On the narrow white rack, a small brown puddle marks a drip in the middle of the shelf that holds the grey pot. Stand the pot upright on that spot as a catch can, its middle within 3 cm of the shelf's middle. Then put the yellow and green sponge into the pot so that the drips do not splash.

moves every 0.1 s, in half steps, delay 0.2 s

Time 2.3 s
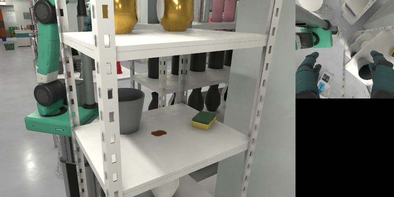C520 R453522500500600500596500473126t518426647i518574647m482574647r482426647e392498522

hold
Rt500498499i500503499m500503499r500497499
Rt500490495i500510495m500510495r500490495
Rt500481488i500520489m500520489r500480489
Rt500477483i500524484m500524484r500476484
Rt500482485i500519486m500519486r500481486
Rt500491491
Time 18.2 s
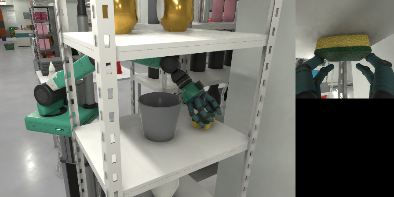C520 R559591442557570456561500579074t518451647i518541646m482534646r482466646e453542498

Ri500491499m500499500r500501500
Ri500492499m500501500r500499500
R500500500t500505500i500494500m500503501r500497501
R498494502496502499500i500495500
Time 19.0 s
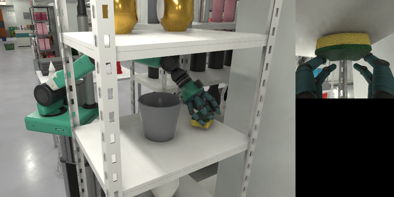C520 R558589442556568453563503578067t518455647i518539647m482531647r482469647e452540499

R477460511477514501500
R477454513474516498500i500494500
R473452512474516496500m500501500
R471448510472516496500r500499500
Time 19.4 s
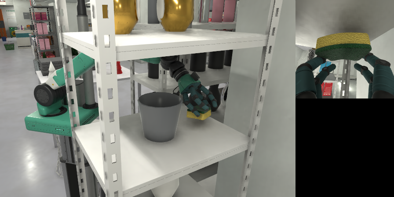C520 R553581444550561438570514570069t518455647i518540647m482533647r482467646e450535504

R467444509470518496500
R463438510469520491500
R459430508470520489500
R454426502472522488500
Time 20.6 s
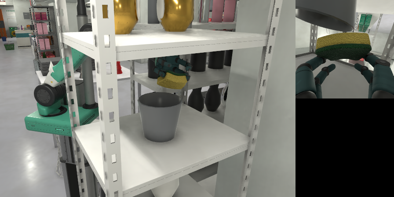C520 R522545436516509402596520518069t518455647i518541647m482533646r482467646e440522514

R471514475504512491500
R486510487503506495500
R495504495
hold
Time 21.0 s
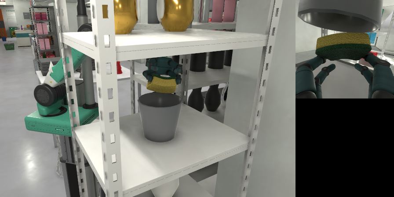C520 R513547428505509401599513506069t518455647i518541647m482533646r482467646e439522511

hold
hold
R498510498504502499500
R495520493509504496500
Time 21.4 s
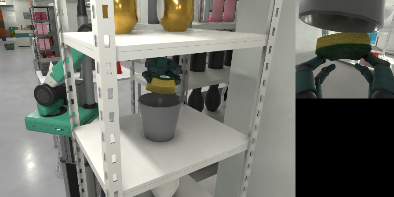C520 R513547428504509400599513505069t518455647i518541647m482533646r482467646e439522510

R492534488516506491500
R491542486521508488500
R490542488521510488500
R490538490519508490500
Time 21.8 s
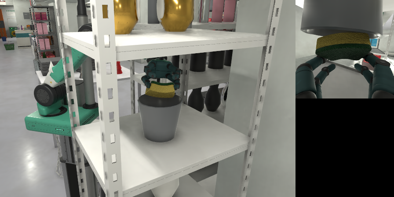C520 R511552426502517401600508503069t518455647i518541647m482533646r482467646e440523510

R492528490516506491500
R493518492513504495500
R497510497
R500506500502500498500
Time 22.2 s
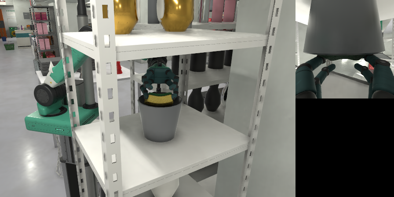C520 R510559424498529404600501498069t518455647i518541647m482533646r482467646e441524508

hold
hold
hold
Rt500502500i500496500m500502500r500498500
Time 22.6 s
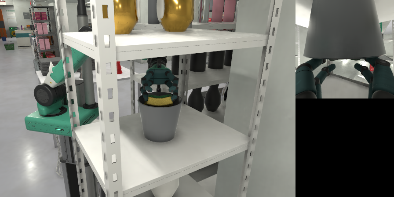C520 R509561424498531405600500498069t518455647i518541647m482533646r482467646e441524507

Rt500496500i500504500m500511501r500489501
Rt500491500i500513500m500520501r500480501
Rt500491500i500514500m500520500r500480500
Rt500493500i500511499
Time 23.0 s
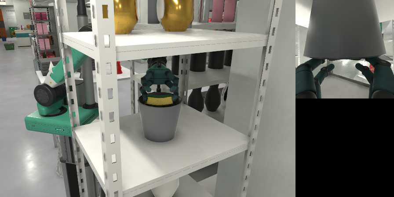C520 R509561424498531405600500498078t518451647i518545647m482540647r482460647e441524507

hold
Rt500499499i500501499
hold
Ri500499500
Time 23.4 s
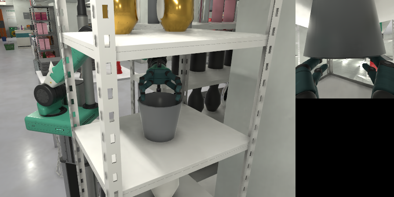C520 R509561424498531405600500498098t518443647i518558647m482556647r482444647e441524507

hold
R499496504498500502500
R497490514493498503500t500499501
R491480531489492504500t500500501
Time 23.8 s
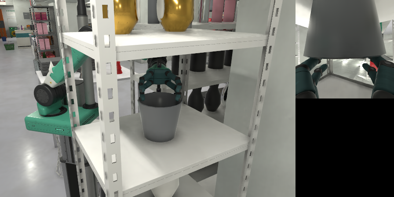C520 R509561424498531405600500498097t518443646i518557646m482556647r482444647e441524507

R483468550489486506500
R473464566497482505500
R463470578509478506500
R458484581521478509500
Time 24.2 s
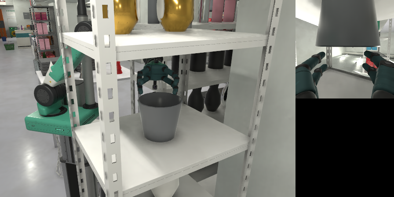C520 R507556431504524403600504505098t518443647i518557646m482556647r482444647e437519511

R457498575528478510500
R459510567533480509500
R460516561533480509500
R461514559533480507500
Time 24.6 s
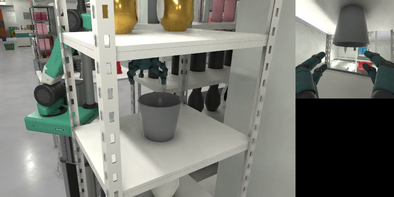C520 R499553447517539409597507521097t518443647i518557646m482556647r482444647e420508519

R463512557533480507500
R464508554532482505500
R465506548528484504500
R471504539524486503500
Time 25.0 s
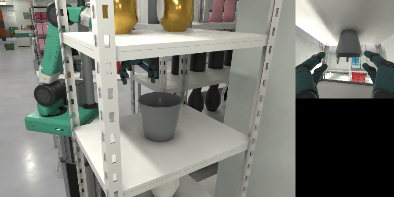C520 R492557460527559424593505537097t518443647i518557646m482556647r482444647e405501522

R480502528518490502500
R488500516512494501500
R496500507
hold
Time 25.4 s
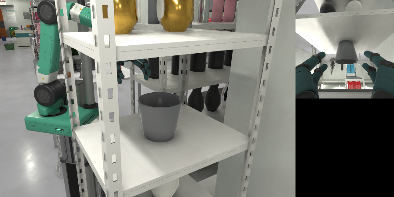C520 R487558468532570436589500545097t518443647i518557646m482556647r482444647e395499524

hold
hold
hold
hold
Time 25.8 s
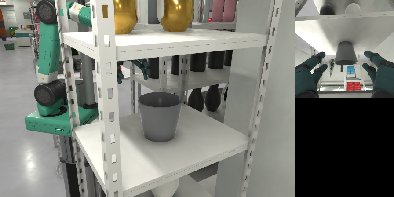C520 R486558468533571437589500546097t518443647i518557646m482556647r482444647e393498524

hold
hold
hold
hold
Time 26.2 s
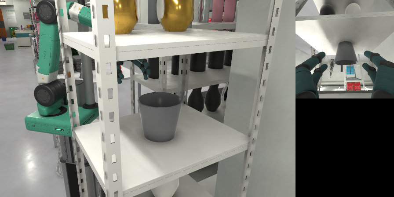C520 R486558468533571437589500546097t518443647i518557646m482556647r482444647e393498524

hold
hold
hold
hold
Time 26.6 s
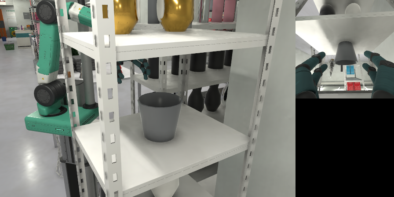C520 R486558468533571437589500546097t518443647i518557646m482556647r482444647e393498524

hold
hold
hold
hold
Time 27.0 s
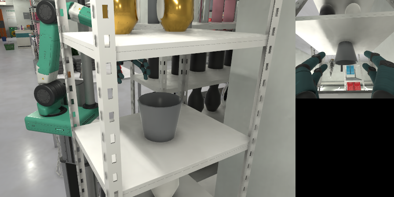C520 R486558468533571437589500546097t518443647i518557646m482556647r482444647e393498524

done
